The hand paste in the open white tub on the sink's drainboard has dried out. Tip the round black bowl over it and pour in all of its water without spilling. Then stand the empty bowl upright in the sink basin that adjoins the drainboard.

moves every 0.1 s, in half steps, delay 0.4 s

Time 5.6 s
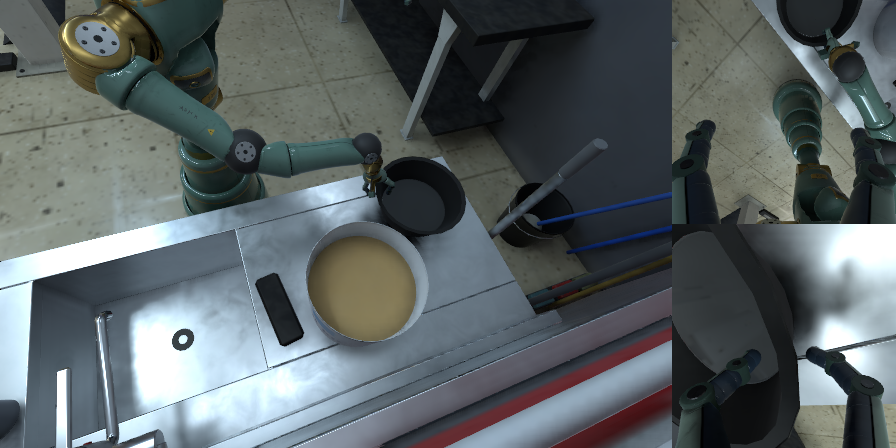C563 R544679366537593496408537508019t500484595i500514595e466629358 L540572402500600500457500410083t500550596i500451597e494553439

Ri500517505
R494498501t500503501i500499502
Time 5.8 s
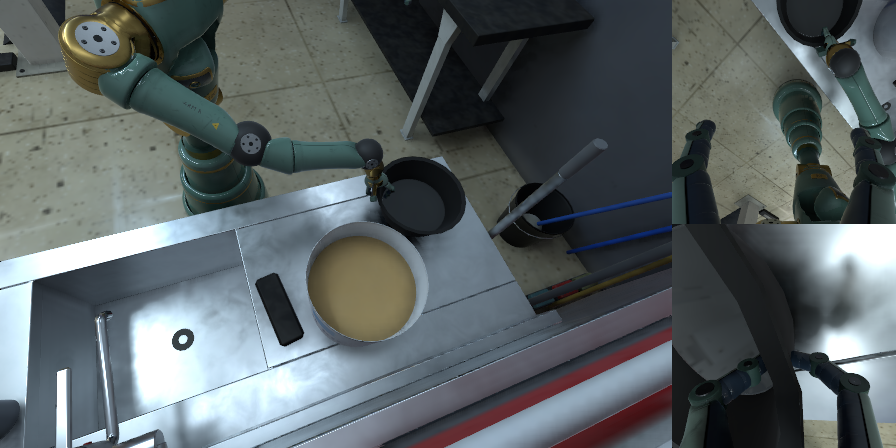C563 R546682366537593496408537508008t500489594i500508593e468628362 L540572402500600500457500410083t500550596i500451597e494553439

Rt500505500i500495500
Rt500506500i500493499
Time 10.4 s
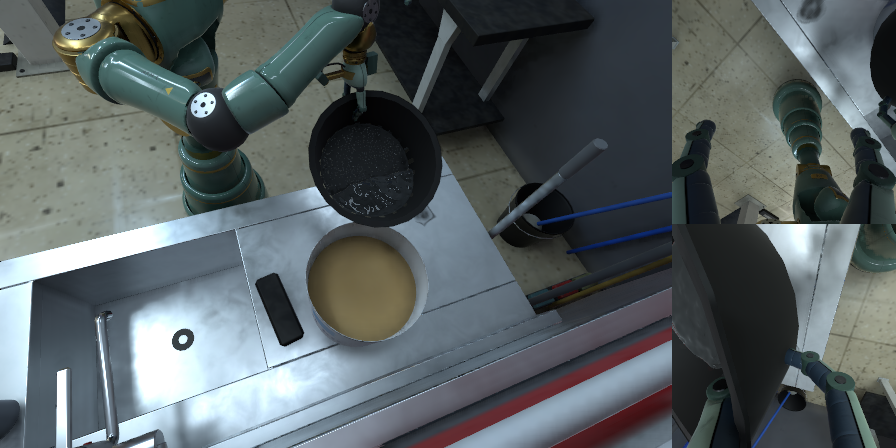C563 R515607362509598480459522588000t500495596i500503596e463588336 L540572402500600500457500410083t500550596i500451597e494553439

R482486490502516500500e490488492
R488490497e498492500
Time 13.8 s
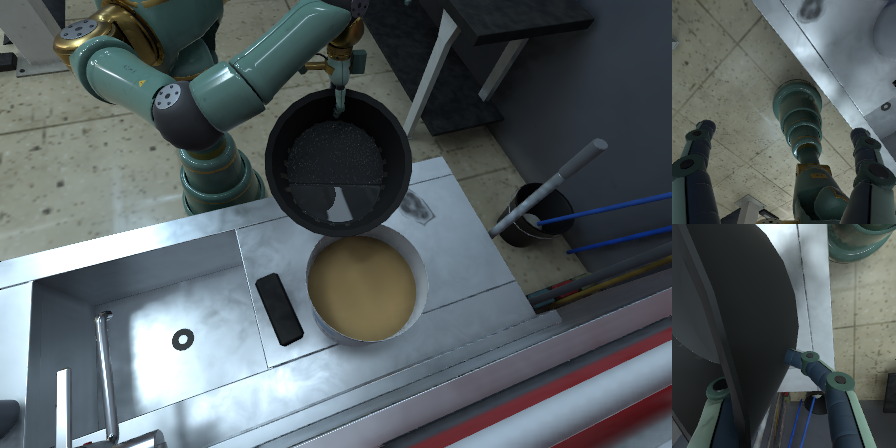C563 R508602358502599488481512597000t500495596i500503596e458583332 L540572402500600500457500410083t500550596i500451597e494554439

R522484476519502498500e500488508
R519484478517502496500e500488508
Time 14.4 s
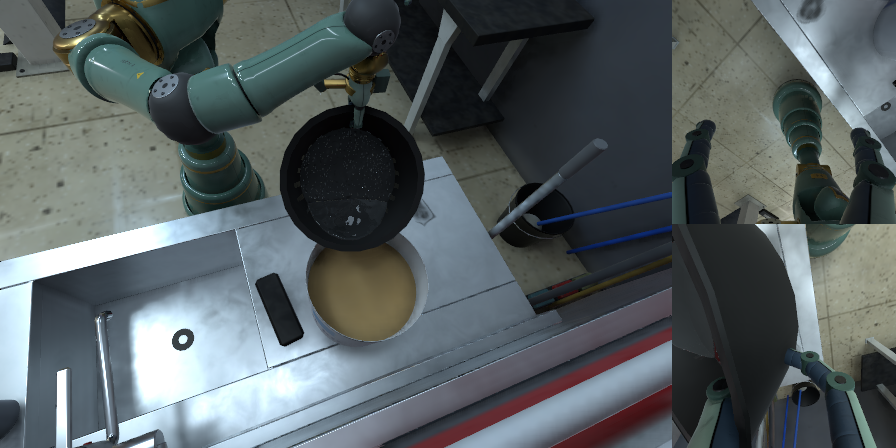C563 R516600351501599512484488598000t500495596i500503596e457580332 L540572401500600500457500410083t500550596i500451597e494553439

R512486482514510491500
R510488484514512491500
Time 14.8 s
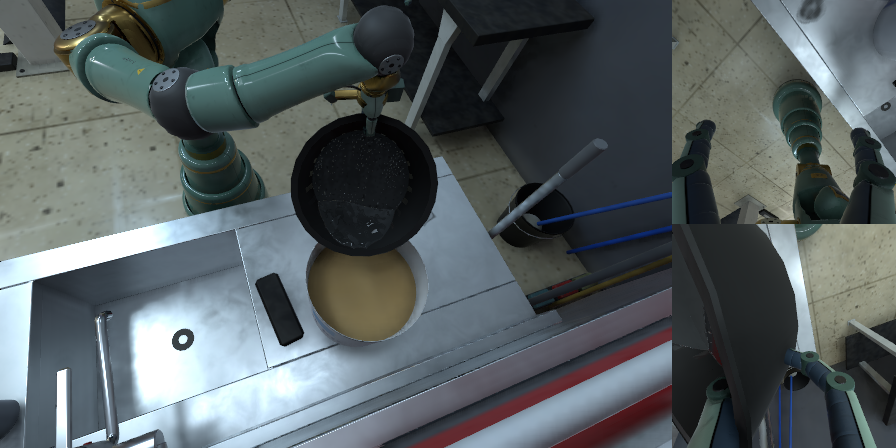C563 R521598346509596526488475596000t500495596i500503596e458579333 L540572401500600500457500410083t500550596i500451597e494554438

R507488485512514492500
R507488485511516494500
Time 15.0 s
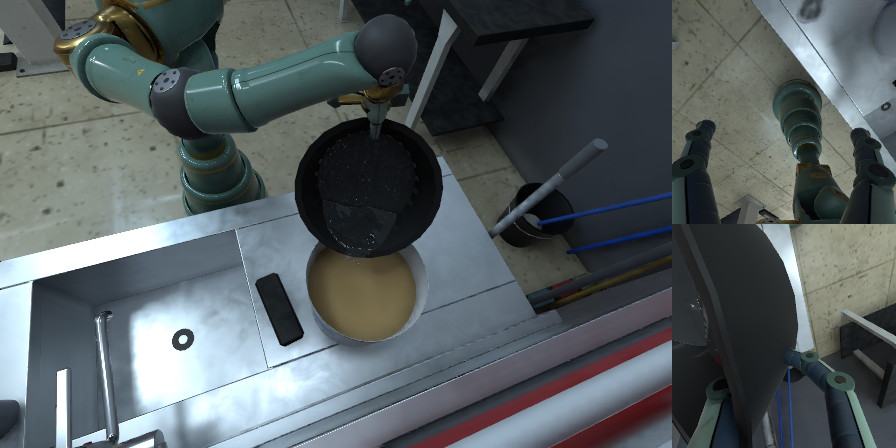C563 R523596344513594531491470595000t500495596i500503596e458579333 L540572401500600500457500410083t500550596i500451597e494554438

R505490487513516497500
R505490487513518497500i500465456
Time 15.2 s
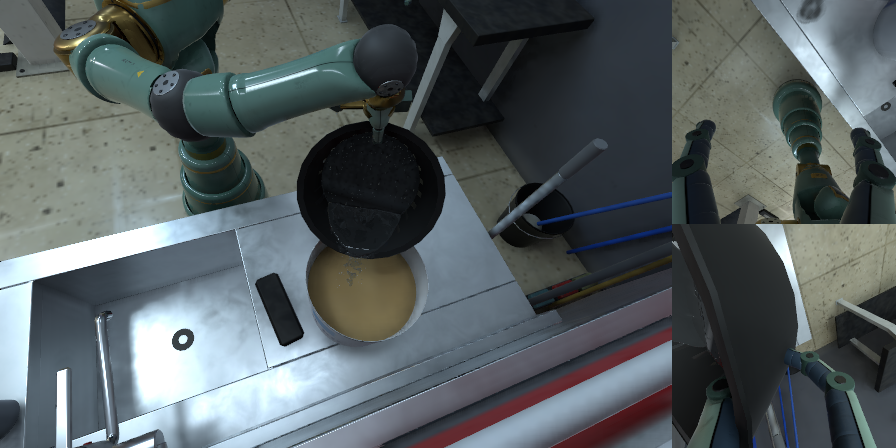C563 R524595342517592536496464593000t500495596i500503595e458580333 L540572401500600500457500410083t500550596i500451597e494554438

R505490485513520497500
R505492485515520497500
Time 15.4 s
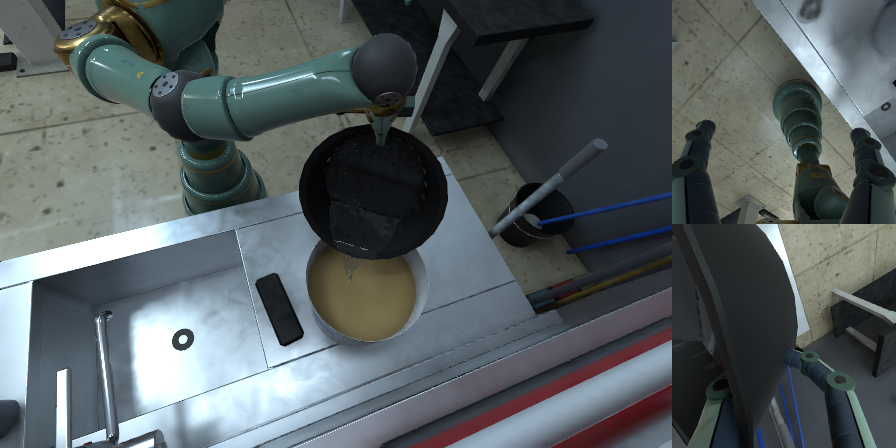C563 R525594340521589540501459591000t500495596i500503595e458580333 L540572401500600500457500410083t500550596i500451597e494554438

R505492485515520497500
R506492483513522497500
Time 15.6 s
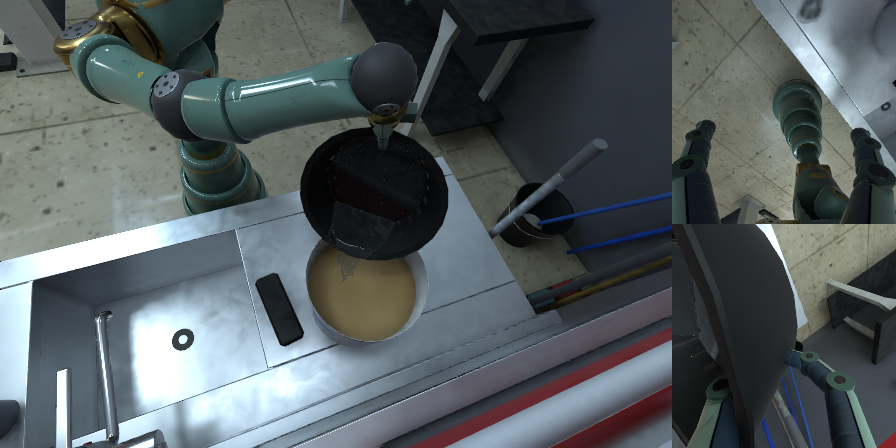C563 R527593339525587543506454588000t500495596i500503595e458580333 L540572401500600500457500410083t500550596i500451597e494554438

R504492480515524497500
R504492480515524495500
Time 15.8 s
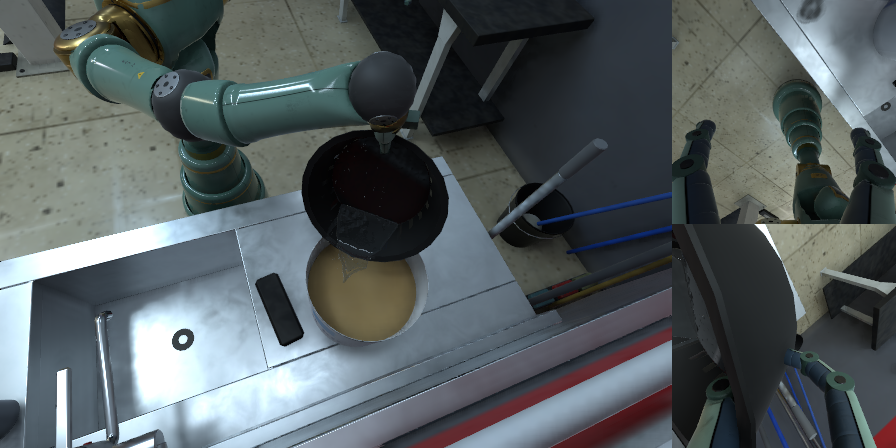C563 R528593337530583547513448585000t500495596i500503595e458580333 L540572401500600500457500410083t500550596i500451597e494554438

R507494479516526493500
R507494477516528491500i500466458
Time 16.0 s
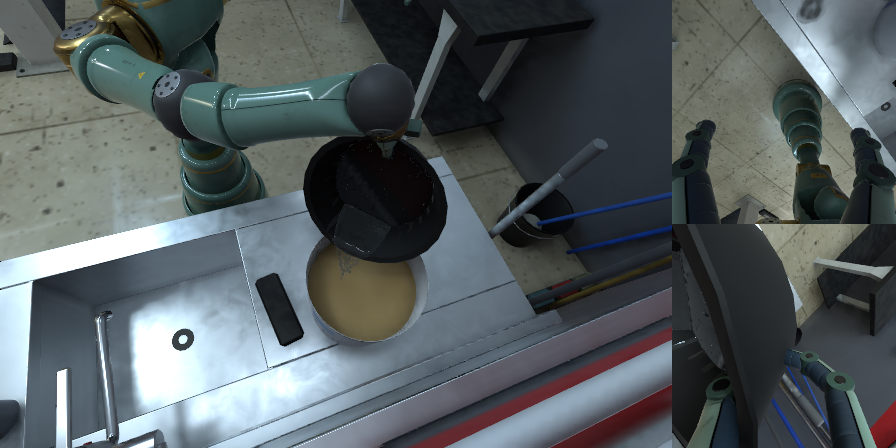C563 R530592334536580549521442579000t500495596i500503595e458580334 L540572401500600500457500410083t500550596i500451597e494554438

R506492475518528492500
R506490471519526490500
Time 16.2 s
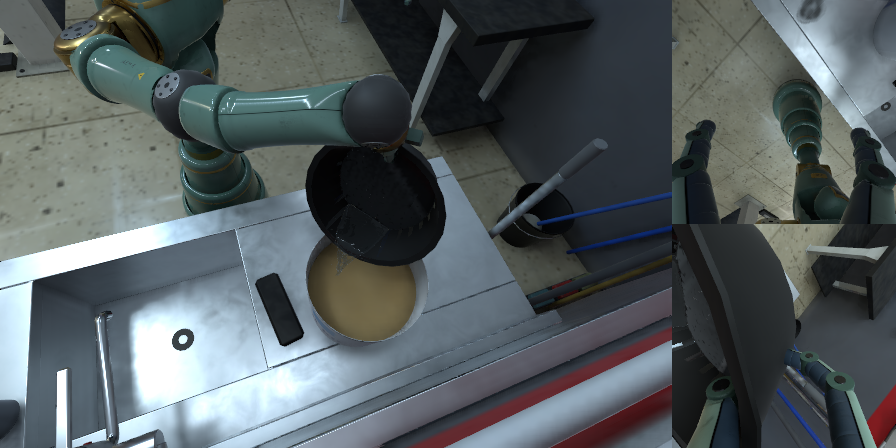C563 R531591332540577550525438574000t500495596i500503595e458580333 L540572401500600500457500410083t500550596i500451597e494554438

R507490469519526486500
R505490468522524484500
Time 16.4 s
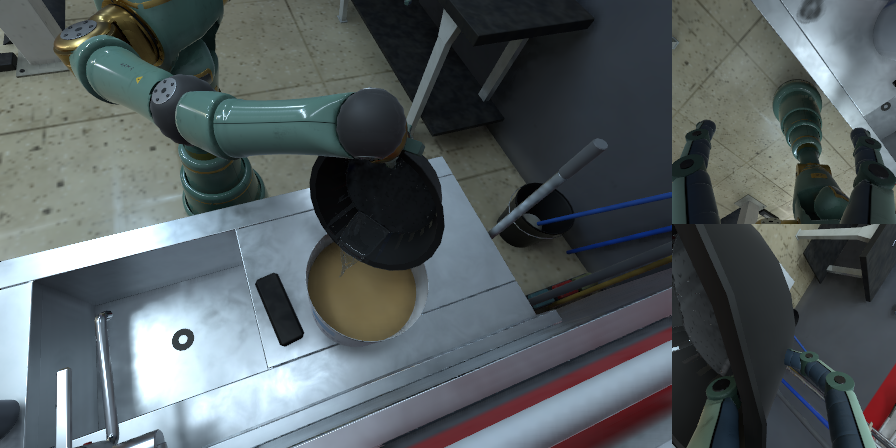C563 R532591329548572550531432567000t500495596i500502595e457582331 L540572401500600500457500410083t500550596i500451597e494554438

R503488468522520482500
R499488469525516481500
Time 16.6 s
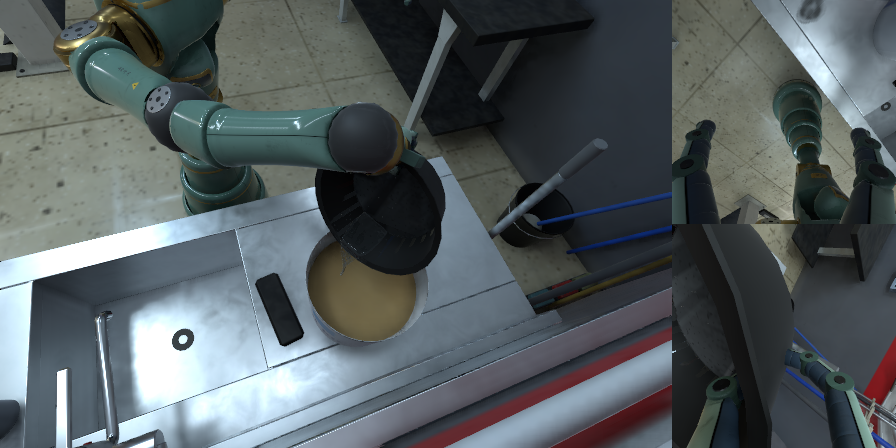C563 R534589325556566550535426558000t500495596i500502595e456582330 L540572401500600500457500410083t500550596i500451597e494554438

R493488474525512479500
R488492481520508482500
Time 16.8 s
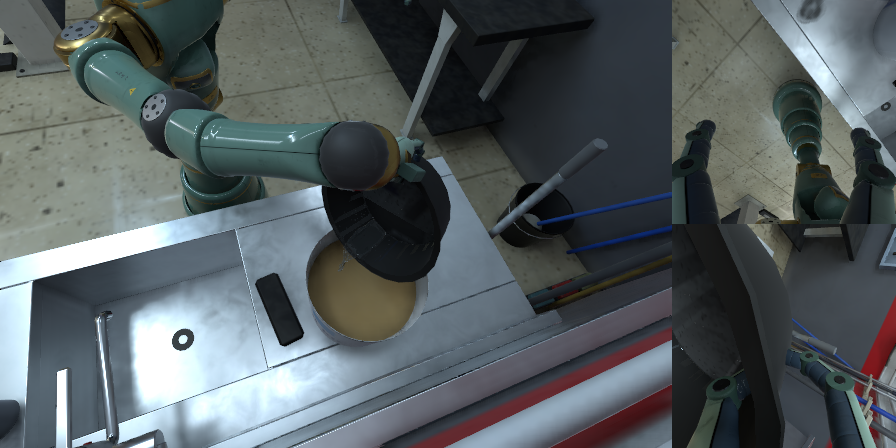C563 R535588321564558550535420548000t500495596i500503595e454584327 L540572401500600500457500410083t500550596i500451597e494554438

R487496487516506485500
R489498495508504492500
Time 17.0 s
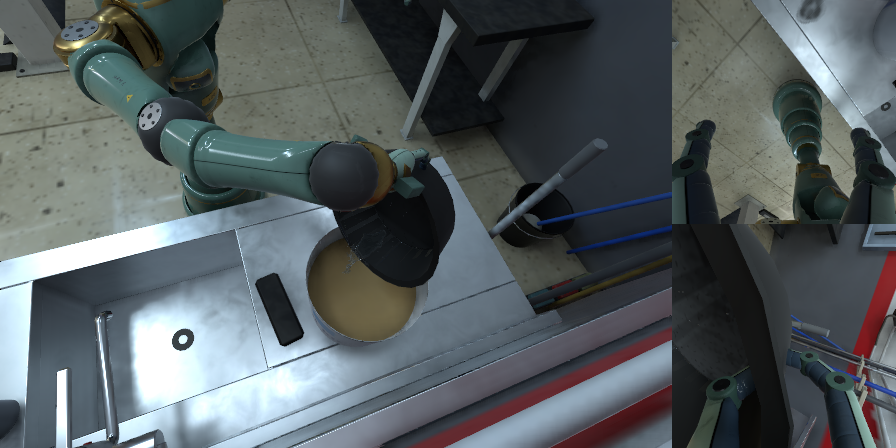C563 R536587317571548551532413538000t500495595i500503595e453586326 L540572401500600500457500410083t500550596i500451597e494554438

hold
hold
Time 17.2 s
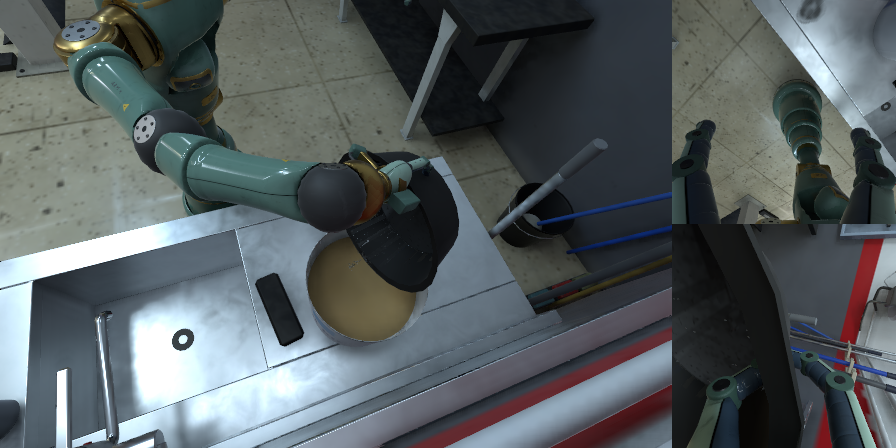C563 R535586314576539552527408529000t500496595i500503595e451589323 L540572401500600500457500410083t500550596i500451597e494554438

R497498505500500500500
hold
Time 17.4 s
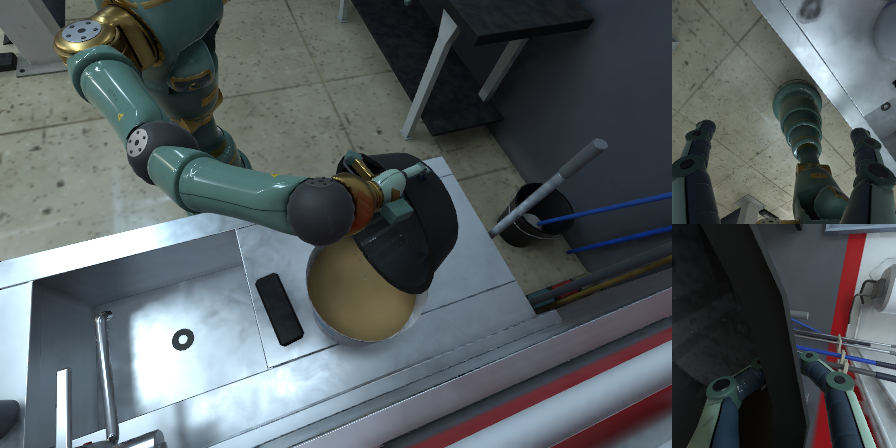C563 R535586313578534552524406525000t500496595i500503595e449591321 L540572401500600500457500410083t500550596i500451597e494554438

hold
hold
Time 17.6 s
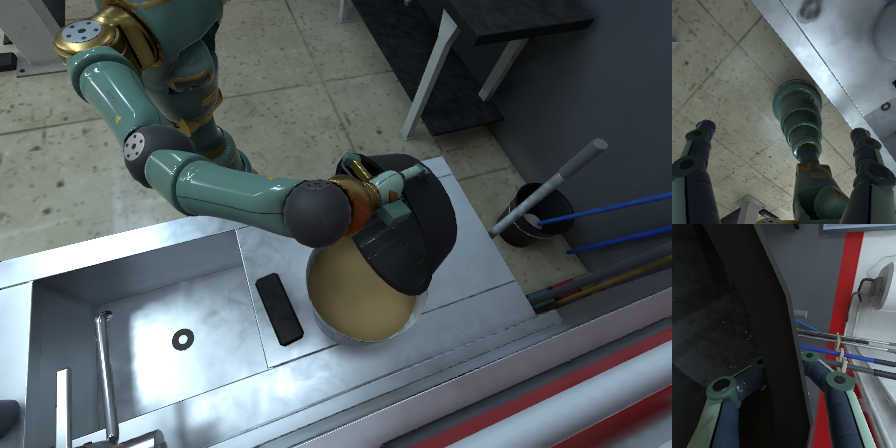C563 R535586313579534552524406525000t500496595i500503595e448591321 L540572401500600500457500410083t500550596i500451597e494554438

hold
R496498509
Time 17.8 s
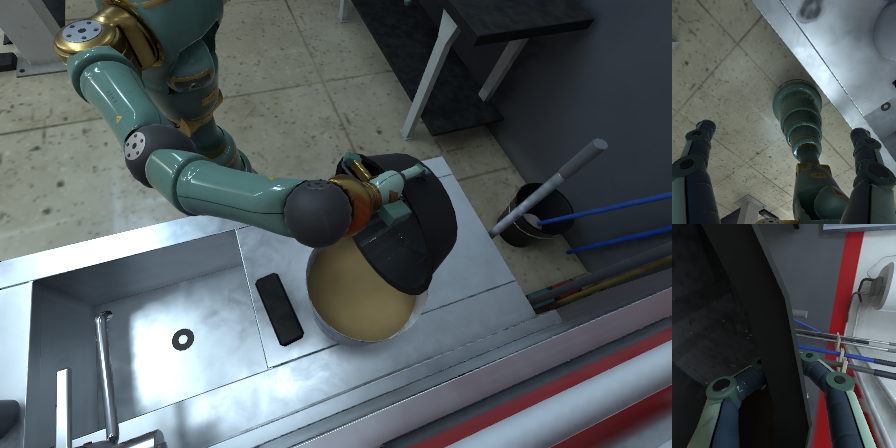C563 R535586313579534552524406525000t500496595i500503595e448591321 L540572401500600500457500410083t500550596i500451597e494554438

R495498511
hold
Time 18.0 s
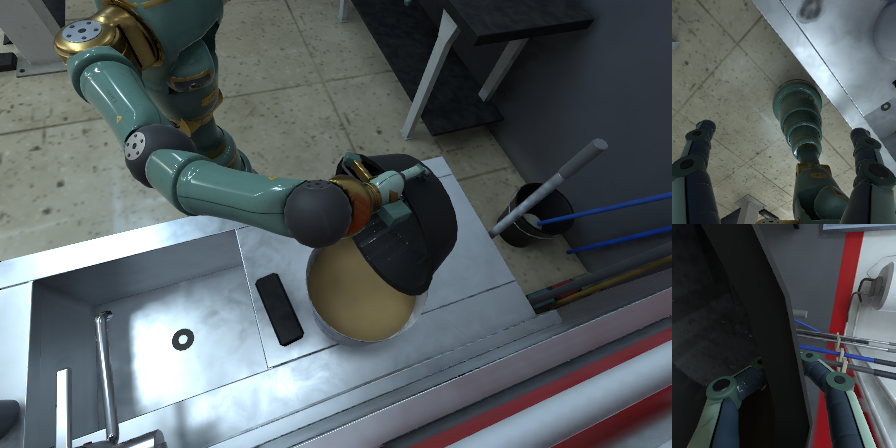C563 R535586313579534552524406525000t500496595i500503595e448591321 L540572401500600500457500410083t500550596i500451597e494554438

hold
hold
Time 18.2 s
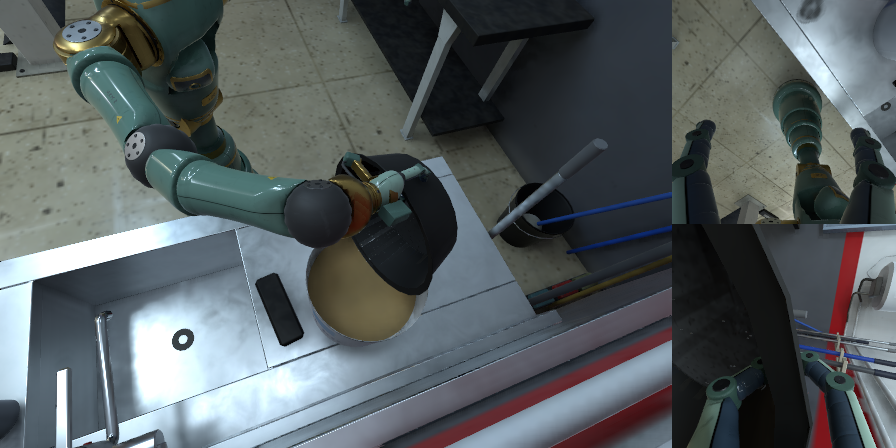C563 R535586313579534552524406525000t500496595i500503595e448591321 L540572401500600500457500410083t500550596i500451597e494554438

hold
hold
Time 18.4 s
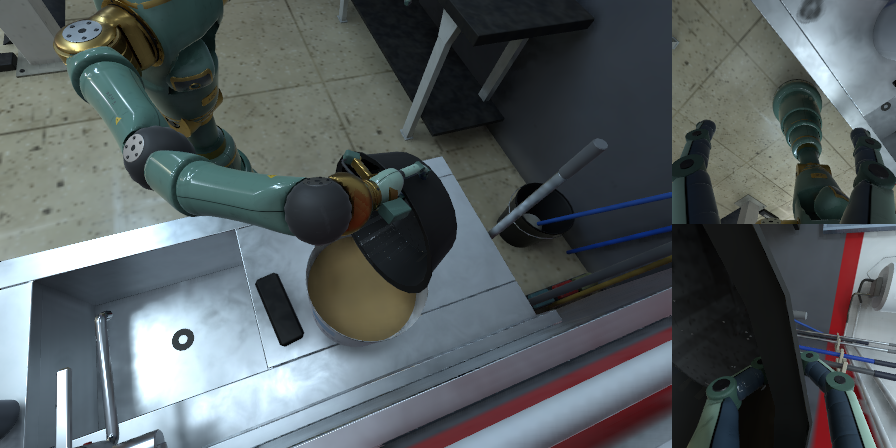C563 R535586314578534552524406525000t500496595i500503595e448592321 L540572401500600500457500410083t500550596i500451597e494554438

hold
hold
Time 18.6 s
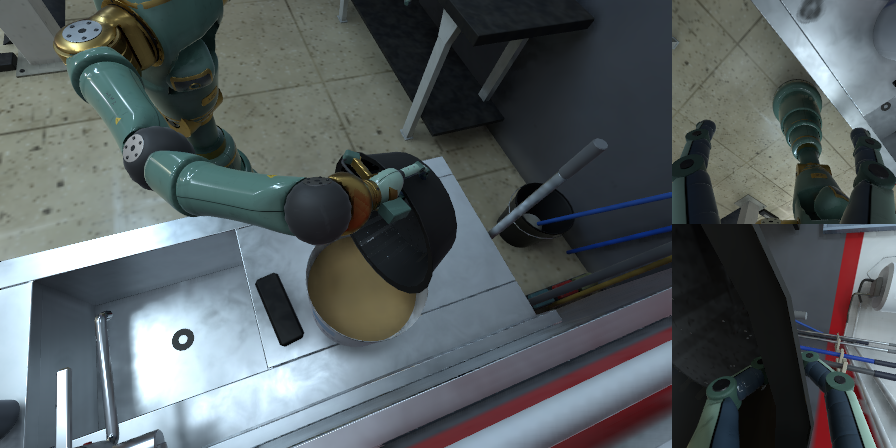C563 R535586314578534552524406525000t500496595i500503595e448592321 L540572401500600500457500410083t500550596i500451597e494554438

hold
hold
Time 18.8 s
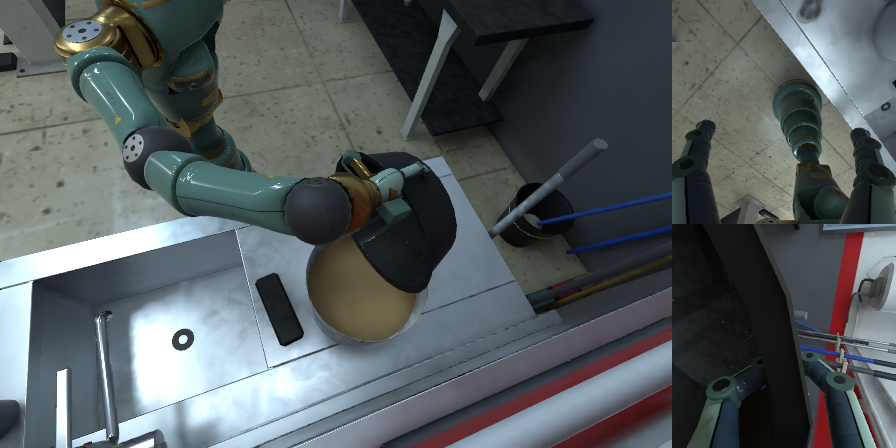C563 R535586314579534552524406525000t500496595i500503595e448592321 L540572401500600500457500410083t500550596i500451597e494554438

R495498505
R490496510495500505500
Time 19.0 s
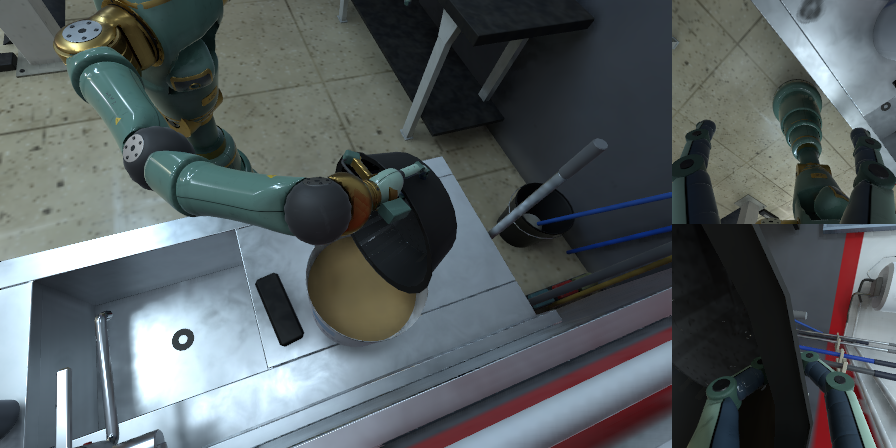C563 R535586313579534552524406525000t500496595i500503595e448592321 L540572401500600500457500410083t500550596i500451597e494554438

R484496515487500512500
R482496518480498518500
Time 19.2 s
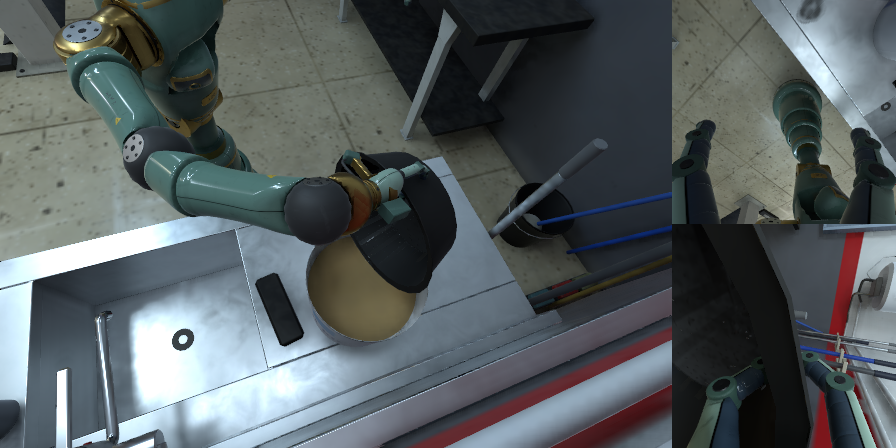C563 R535586313579534552524406525000t500496595i500503595e448592321 L540572401500600500457500410083t500550596i500451597e494554438

R479496520474498523500
R478496516474498525500
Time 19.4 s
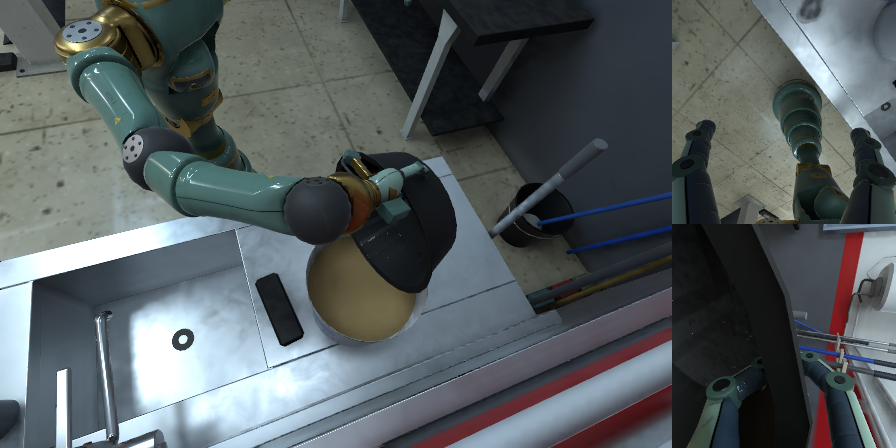C563 R534586314577538551527408528000t500496595i500503595e447592320 L540572401500600500457500410083t500550596i500451597e494554438

R477496511474498525500
R476498509472498525500
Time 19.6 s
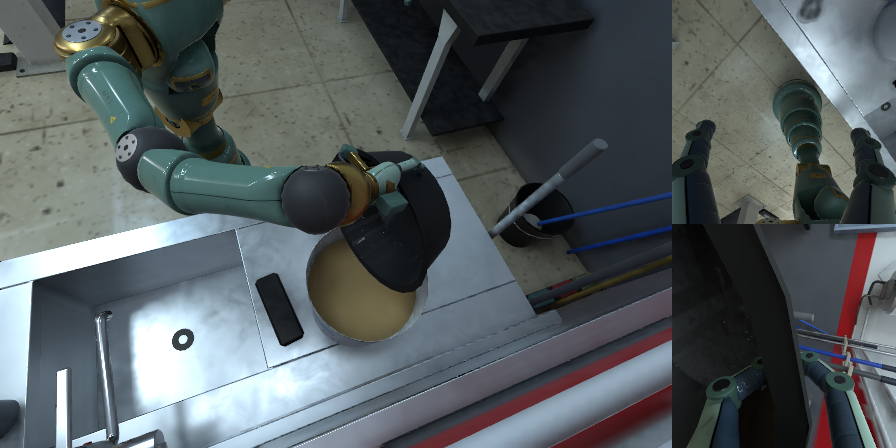C563 R532586315575545549531411534000t500496595i500503595e446590320 L540572401500600500457500410083t500550596i500451597e494554438

R470500506472496525500
R464502504472496525500
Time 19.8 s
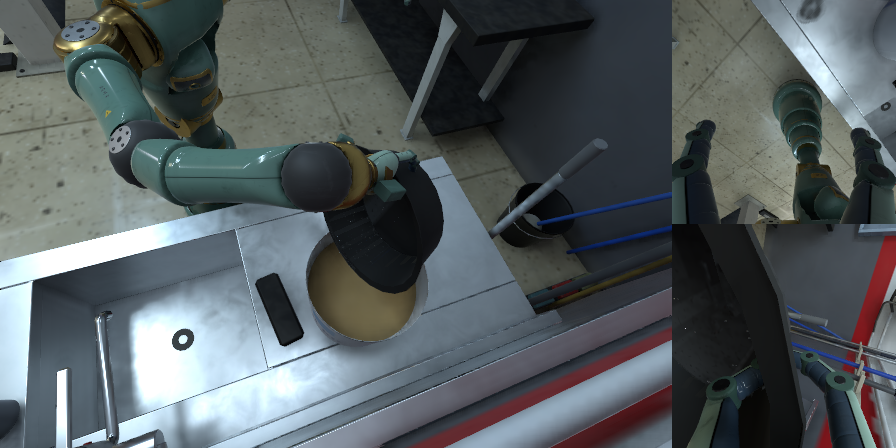C563 R530586317570556544539418543000t500496595i500503595e446587320 L540572401500600500457500410083t500550596i500451597e494554438

R458506503472496525500
R449514499472496525500
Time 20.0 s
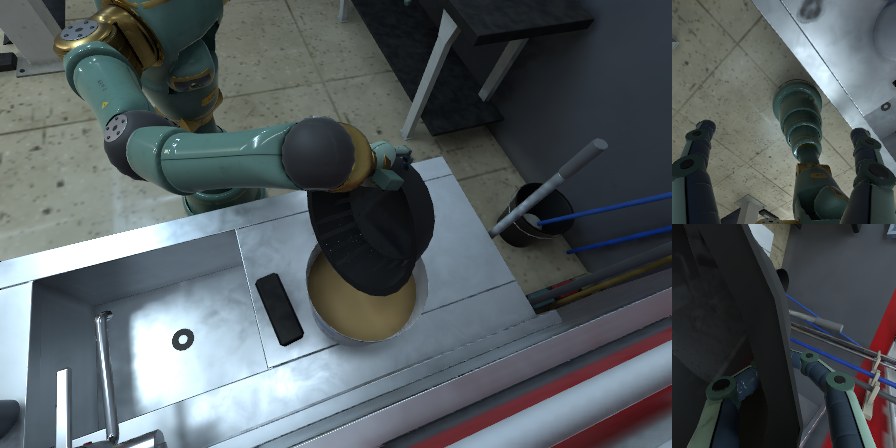C563 R528586317564567538546427551000t500496595i500503595e446583321 L540572401500600500457500410083t500550596i500451597e494554438

R441522497474494525500
R431530495478492528500
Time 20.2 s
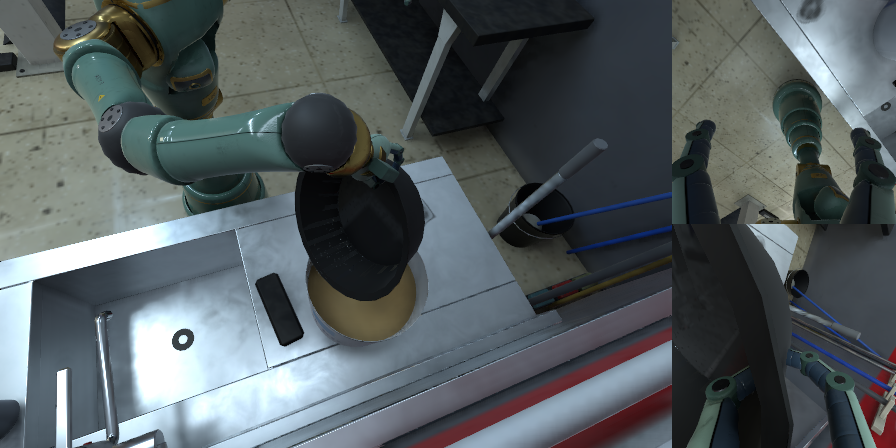C563 R524587317556576531551438559000t500495595i500503595e445581321 L540572401500600500457500410083t500550596i500451597e494554438

R425540496483492531500
R422550493487492532500
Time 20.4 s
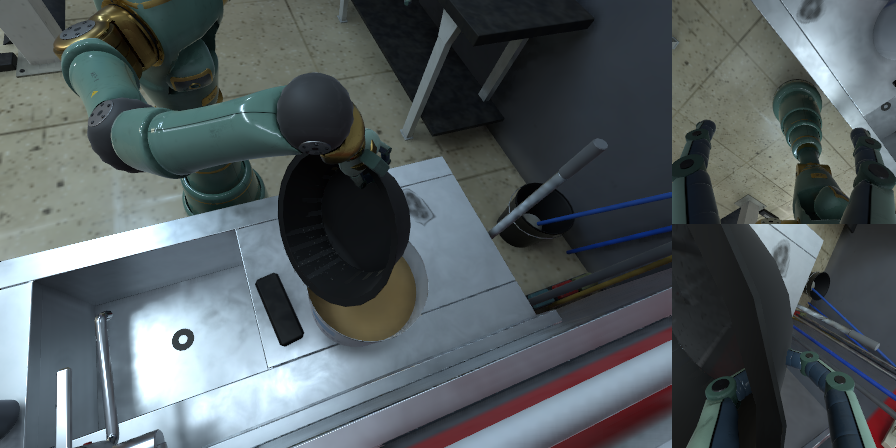C563 R519589317548584524556450566000t500495595i500503595e442580319 L540572401500600500457500410083t500550596i500451597e494554438

R420560491489494530500
R422568491490496526500
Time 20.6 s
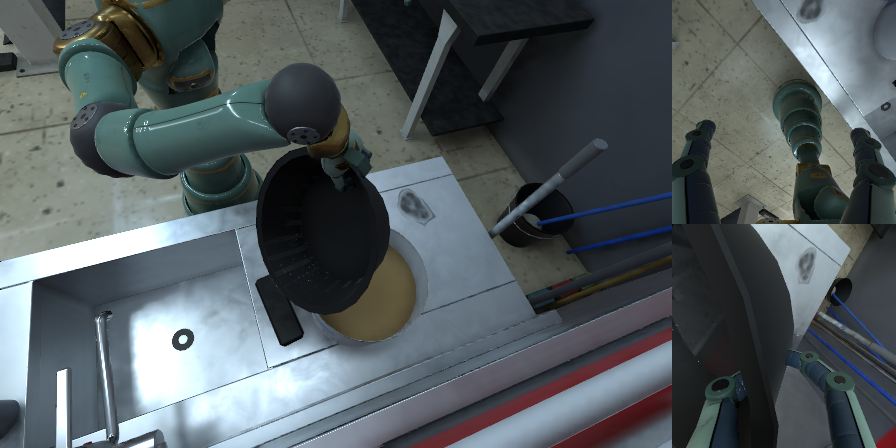C563 R511593316539591517558462572000t500495595i500503595e438581317 L540572401500600500457500410083t500550596i500451597e494554438

R426572492493498523500
R432576491494498519500
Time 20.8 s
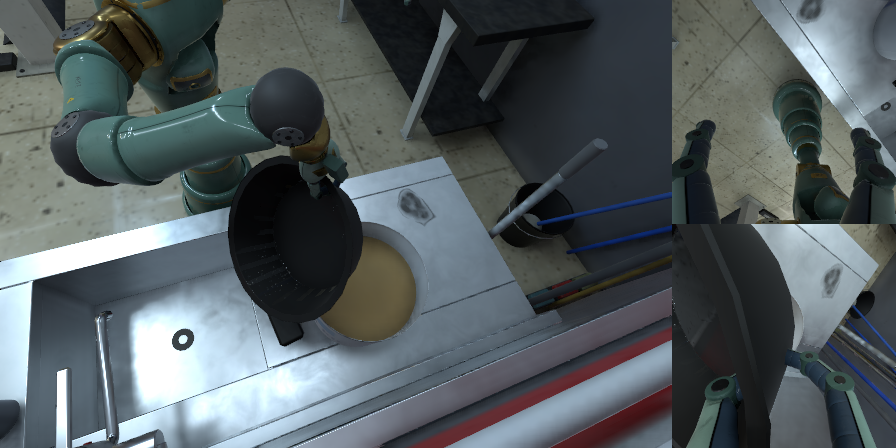C563 R503599314527595513560472575000t500495595i500503595e433583314 L540572401500600500457500410083t500550596i500451597e494554438

R437578490493498515500
R439582491493500513500
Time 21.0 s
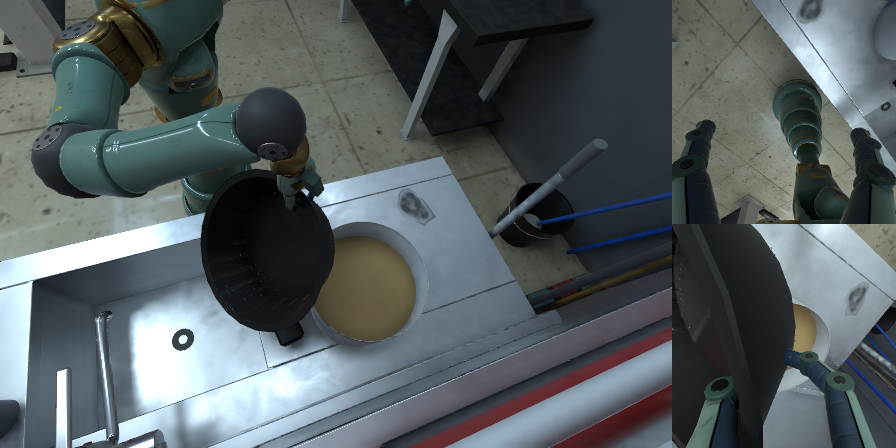C563 R494607313517598510561481577000t500494596i500503595e427586311 L540572401500600500457500410083t500550596i500451597e494554438

R441584489494500511500
R445586490492500508500
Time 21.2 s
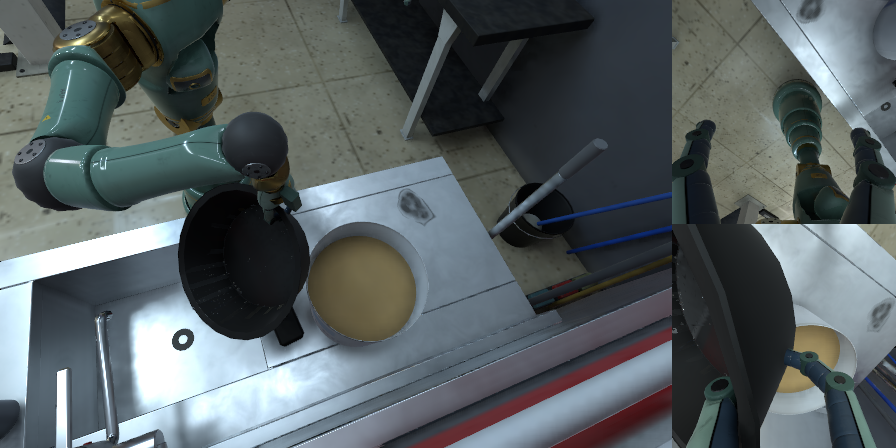C563 R486615312510599508562487578000t500494596i500502595e421590309 L539572401500600500457500410083t500550596i500451597e494554438

R447588490492502507500
R449590489495502505500
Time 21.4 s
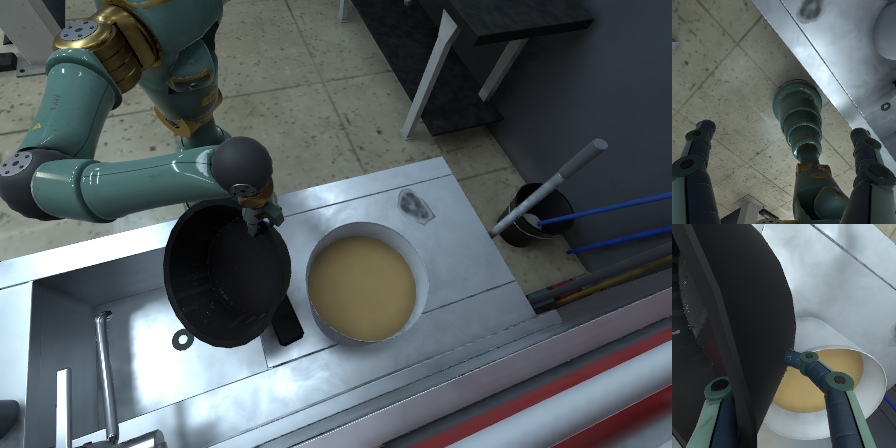C563 R479625310505600506562492578000t500494596i500502595e414593308 L539572401500600500457500410083t500550596i500451597e494554438

R454590488495502505500e471516502
R455590488492500507500e481512502
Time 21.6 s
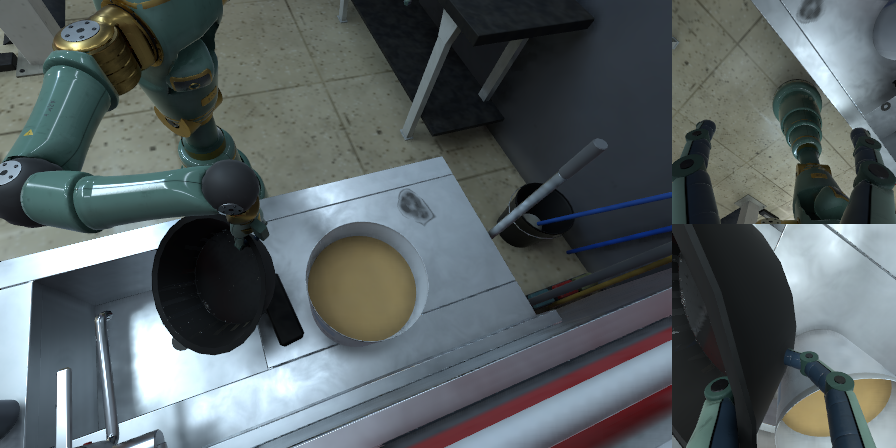C563 R473635308502600503562496578000t500494596i500502595e409597307 L539572401500600500457500410083t500550596i500451597e494554438

R455590490493500505500
R455592490493502505500
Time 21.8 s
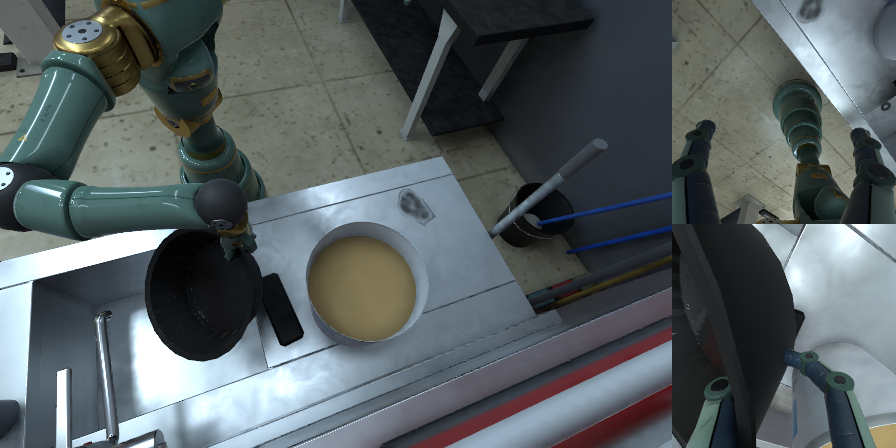C563 R467646307501600501563499578000t500494596i500502595e404600307 L539572401500600500457500410083t500550596i500451597e494554438

R455592488494502507500
R457592489494500507500
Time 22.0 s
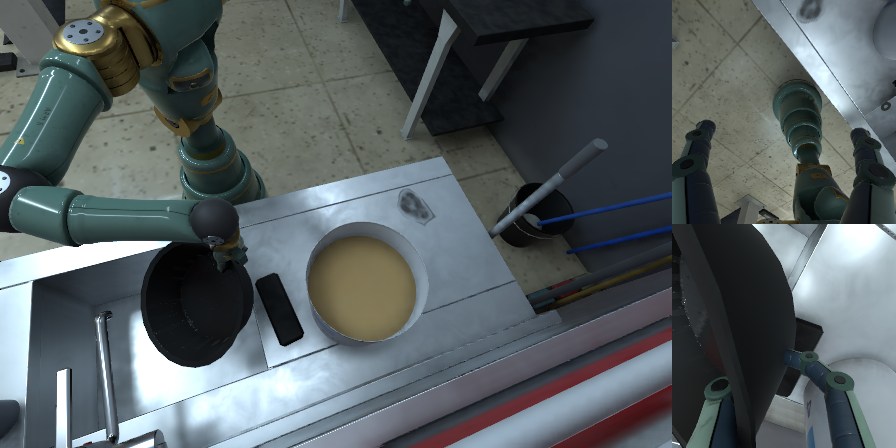C563 R462656305499600499563502578000t500494596i500502595e401601308 L539572401500600500457500410083t500550596i500451597e494554438

R459592491493500505500
R459592491490500506500
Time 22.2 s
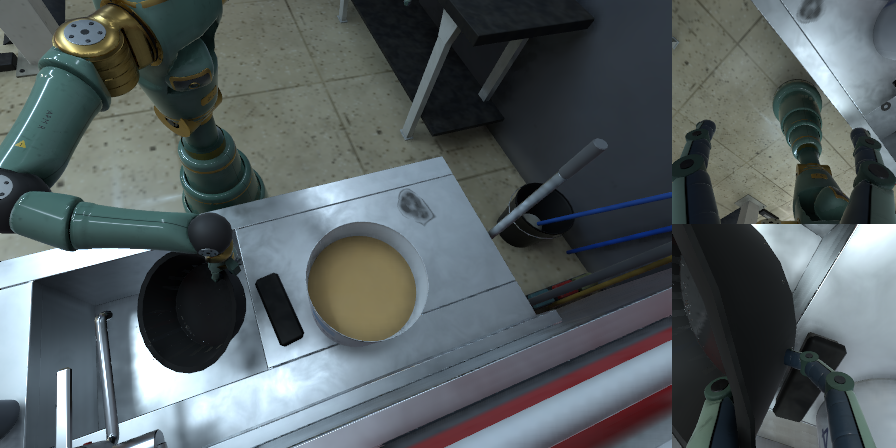C563 R457667304497600497564504577000t500494596i500503595e399603308 L539572401500600500457500410083t500550596i500451597e494554438

R457592491490500508500
R457592493490500508500
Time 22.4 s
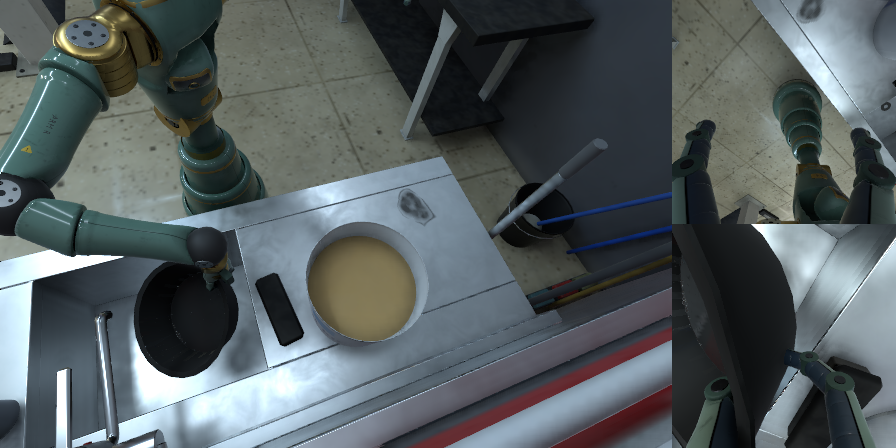C563 R453678302495600495564507577000t500494596i500503595e399606308 L539572401500600500457500410083t500550596i500451597e494554438

R456592494490500508500
R460586497488500508500e535542508
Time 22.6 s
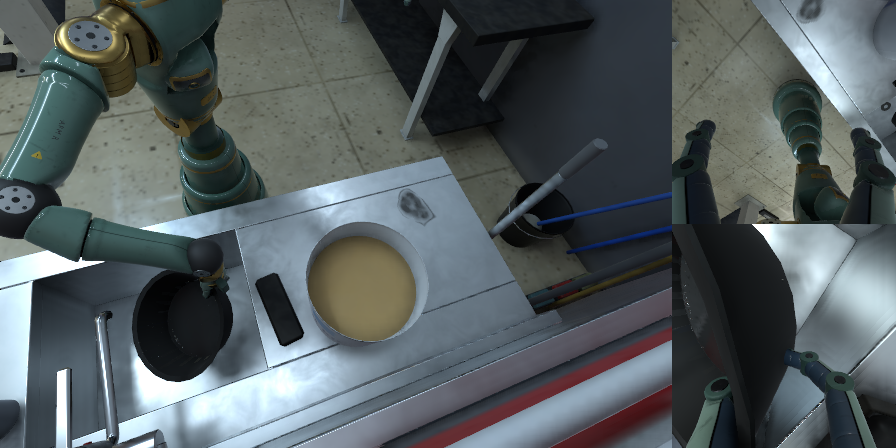C563 R448689300493599492563511577000t500494596i500503595e400609309 L539572401500600500457500410083t500550596i500451597e494554438

R464580498488498508500e541544511
R471570500490498508500
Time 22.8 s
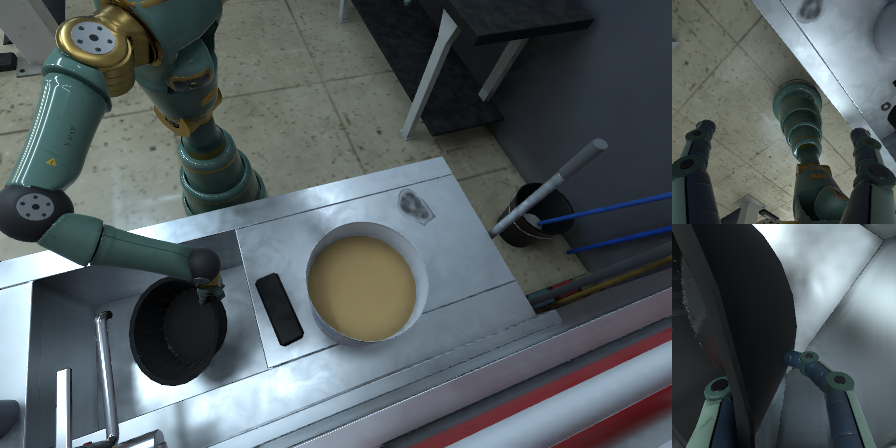C563 R443699299490599489563515576000t500494596i500503595e402613309 L539572401500600500457500410083t500550596i500451597e494554438

R477560503492500507500
R487552505495500505500
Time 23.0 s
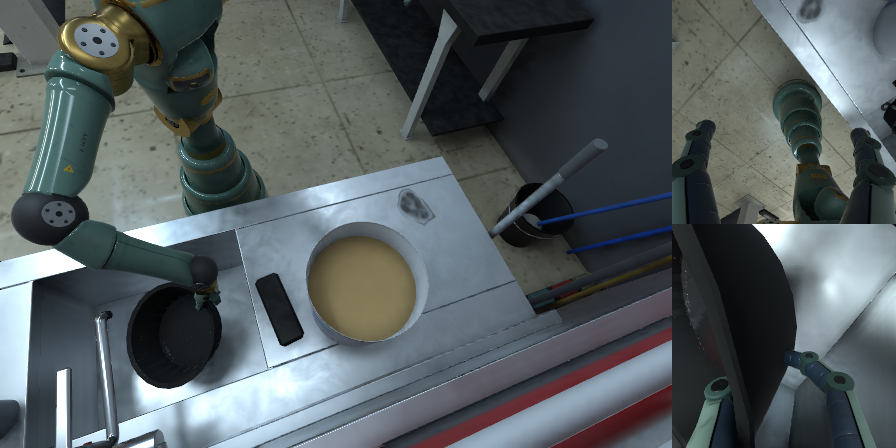C563 R439710299487598485563520576000t500494596i500503595e405617310 L539572401500600500457500410083t500550596i500451597e494554438

R494544507
R500538508498500502500
